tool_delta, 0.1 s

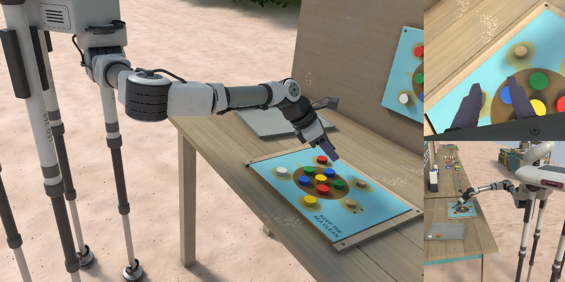R 344 490 833, 68 73 -5, -7 0 -100, 36. Base. Camera 570, 1 49 87, 100 -3 0

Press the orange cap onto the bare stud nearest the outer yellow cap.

R497444489505500495506
